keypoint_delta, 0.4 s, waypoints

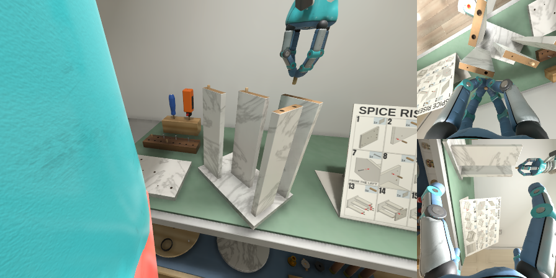R 277 232 -17, 9 1 100, 71 -71 -6, 126, tips 0 -86 115, 86 0 115, 0 86 115, -86 0 115. L 188 42 363, 1 100 1, -99 1 -14, 2, tips 0 6 123, 7 0 123, 0 -9 122, -8 0 123. Base. Head 59 30. Camera 400, 0 50 87, 100 0 0

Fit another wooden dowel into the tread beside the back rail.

Rt500500500i500500500m500501499r500500500 L502525500502500500494500499t499488492i482499488m498521485r522499484 B500500500 E499500
